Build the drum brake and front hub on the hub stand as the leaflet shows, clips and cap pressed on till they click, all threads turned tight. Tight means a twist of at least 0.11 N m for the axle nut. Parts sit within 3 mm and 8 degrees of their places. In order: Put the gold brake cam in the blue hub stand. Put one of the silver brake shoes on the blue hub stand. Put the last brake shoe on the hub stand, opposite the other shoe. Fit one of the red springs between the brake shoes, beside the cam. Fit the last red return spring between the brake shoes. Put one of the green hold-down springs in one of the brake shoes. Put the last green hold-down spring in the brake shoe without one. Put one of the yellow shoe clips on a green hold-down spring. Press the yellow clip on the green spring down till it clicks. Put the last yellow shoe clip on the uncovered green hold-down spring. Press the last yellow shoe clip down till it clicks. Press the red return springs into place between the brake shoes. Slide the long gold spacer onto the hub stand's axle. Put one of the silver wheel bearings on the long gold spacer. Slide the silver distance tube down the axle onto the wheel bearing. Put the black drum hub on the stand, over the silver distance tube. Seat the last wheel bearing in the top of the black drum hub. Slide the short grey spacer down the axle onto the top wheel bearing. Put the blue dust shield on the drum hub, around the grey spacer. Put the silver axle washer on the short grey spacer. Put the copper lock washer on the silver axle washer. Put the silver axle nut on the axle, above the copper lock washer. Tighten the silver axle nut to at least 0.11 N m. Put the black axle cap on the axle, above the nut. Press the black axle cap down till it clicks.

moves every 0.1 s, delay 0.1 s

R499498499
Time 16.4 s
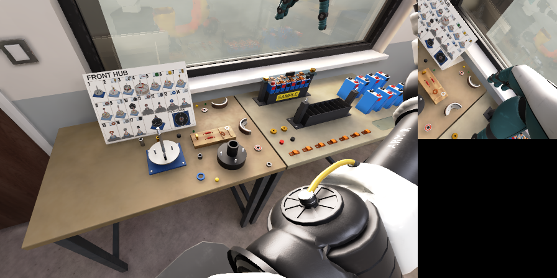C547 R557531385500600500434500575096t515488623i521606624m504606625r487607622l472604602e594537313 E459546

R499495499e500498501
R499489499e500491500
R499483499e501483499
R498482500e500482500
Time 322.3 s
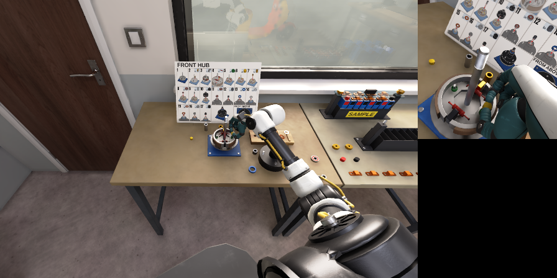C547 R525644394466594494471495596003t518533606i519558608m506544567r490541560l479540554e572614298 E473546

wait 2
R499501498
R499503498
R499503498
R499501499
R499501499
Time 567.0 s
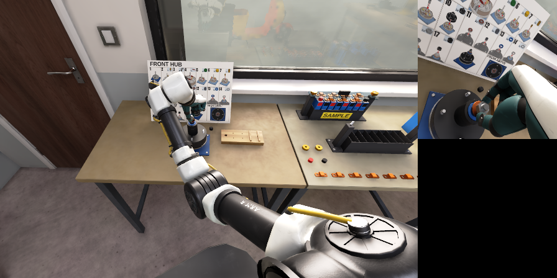C547 R482620396499600500553501585007t514531624i515561626m506545565r490542558l478541553e496604306 E473546

R498498499499550499500
R499498499499543499500
R499498499499538499500
R499497498499527499500t504508498i501492498
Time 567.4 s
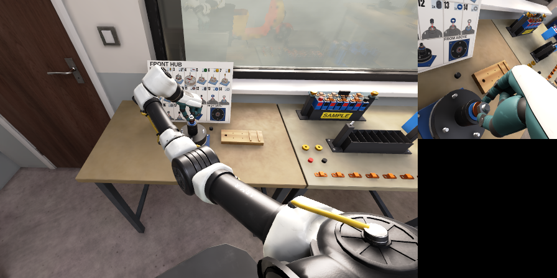C547 R482620396499600500591500541007t513531624i515560626m506545565r490542558l478541553e492592313 E473546

hold
hold
R499498498500500500500
hold
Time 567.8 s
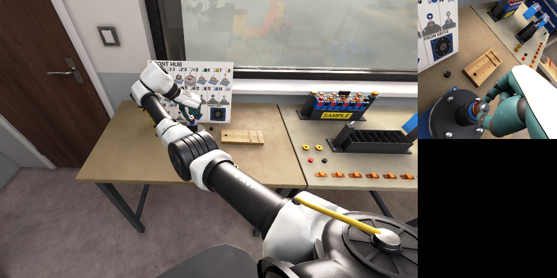C547 R482620396500600501597499525007t514531624i515561626m506545565r490542558l478541553e491583317 E473546

Rt504507499i501493498
Rt502503499i501497499
Rt500499500i500501500
Rt500497500i500502500
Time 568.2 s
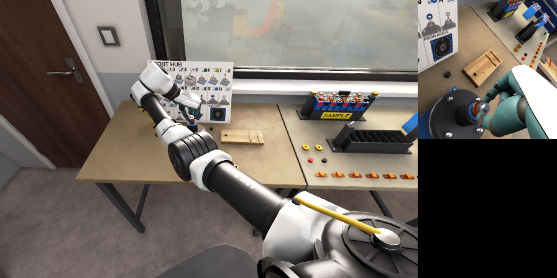C547 R482620396500600501597499525008t514531624i516562626m506545565r490542558l478541553e491583317 E473546

Rt499495500i499504500
Rt500494500i499507499m500499503r500500502l500500502
Rt501498500i500505499m500498504r500498503
Ri500502499m500500503r500499506l501497503
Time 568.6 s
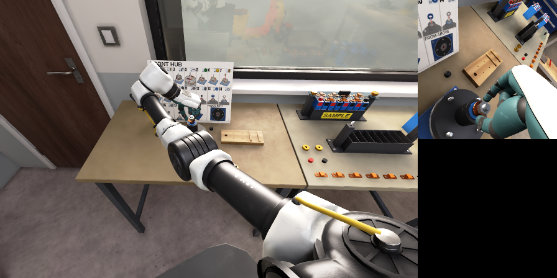C547 R482620396500600500597500525015t514525624i515567626m506544566r490542559l478541554e491583317 E473546

Rm500498504l501498503
R500498499500489500500i500499500m500499504r500500504l500500503
R500498499500475500500l500500503
R500499497500465500500m500500502r500500502
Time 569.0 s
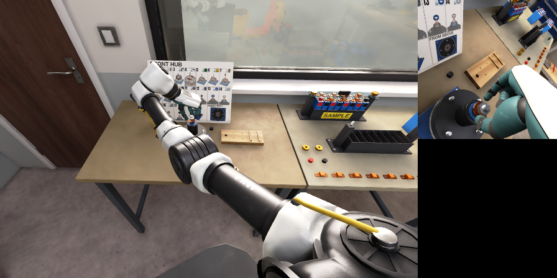C547 R482620396500600500594500535014t515526624i515568625m507542571r490540564l478540557e491585316 E473546

R500498498500458500500m500501502
R500499498500450500500l500500501
R500499499500446500500
R500498499500445500500m500501501
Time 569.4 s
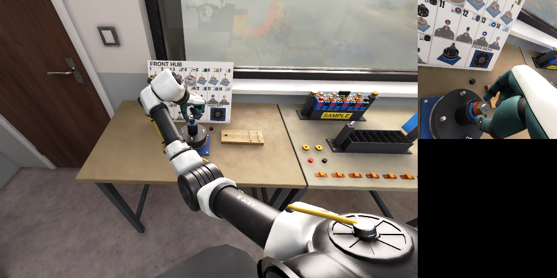C547 R482620396500600499553501585014t515526624i515568625m507543573r490540566l478539559e495601307 E473546

R500498499501444500500
R500498498501444500500
R499498498500444500500
R499498498500444501500
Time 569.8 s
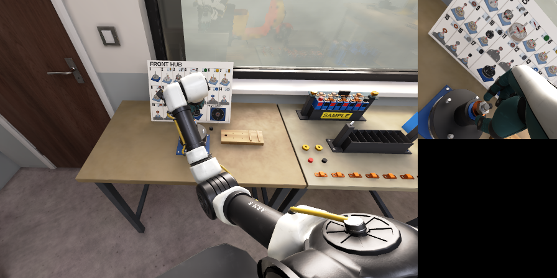C547 R482620396501600500476500597014t515526624i515568625m507544574r490540566l478539559e506610306 E473546

R499498499500444501500
R500498499499444501500
R500498499499444500500
R500498498499444501500
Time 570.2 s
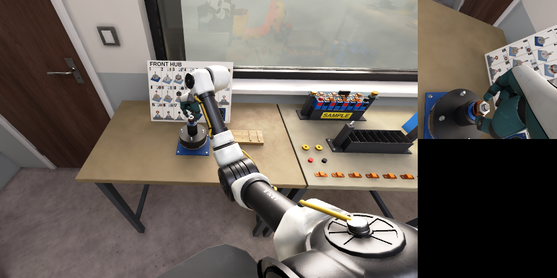C547 R482620396501600500409501540014t515526624i515568625m507544574r490540566l478539560e521604318 E473546

R500497498499451501500
R500497498499461501500
R500497498500467500500
R500498498500472500500
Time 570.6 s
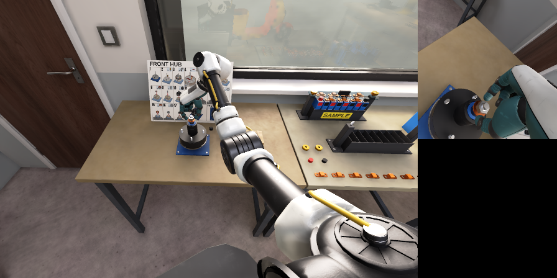C547 R482620396500600500401500486014t515526624i515568625m507544574r490540566l478539560e521592326 E473546

R499497498500483500500
R500498498500494500500t501505500i500496500
R500498498500499500500
Rt500505500i500495500
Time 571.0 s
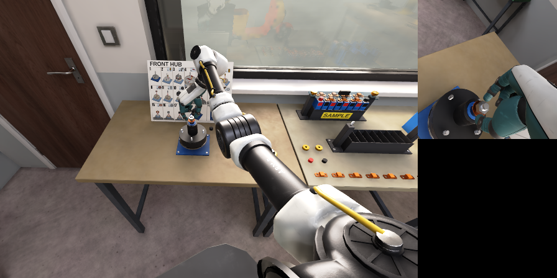C547 R482620396500600500406500466011t515529624i515566625m507544574r490540566l478539560e517581330 E473546

Rt500504500i500495500
Rt500504500i500495500
Rt500502499i500498499
Rt500506498i501494498m500500498r500500498l501500498
Rt500507498m500500497r500500497
R500498498500503500500t500508498i501493498m500500497l501500497
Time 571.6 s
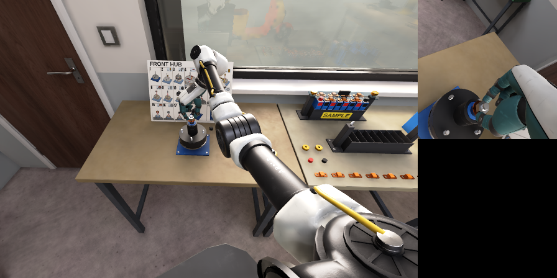C547 R482620396500600500406500466006t515532624i515562625m507544573r490540565l479539558e517581330 E473546

R500498498500514500500m500500497r500500497
R500498498500525500500m500500497r500500497l501500498
R500498498500530500500t501507498m500500497r500500497l500500498
R500498498500536500500
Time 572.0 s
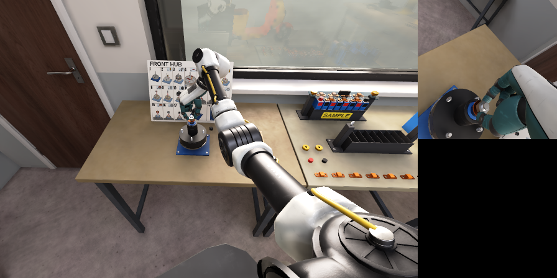C547 R482620396500600500401500484006t514532624i515562625m507544570r490540562l479539556e520589327 E473546

R499498498500545500500t502507498m500500497r500501497l500501498
R499498498500553500500
R499498498500555500500
R499498498500556499500m500500498r499501499l500501499
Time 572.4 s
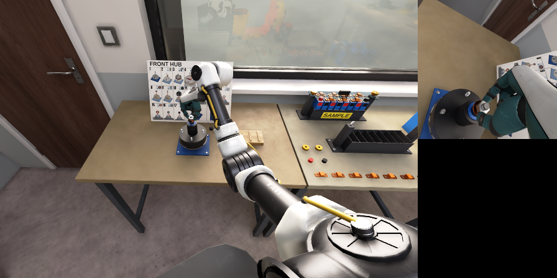C547 R482620395500600499411500545006t514532624i515562625m507544566r490541559l479540553e522605317 E473546

R498498498500556499500
R498498499500556499500
R499498499500556499500
R499498499500556498500
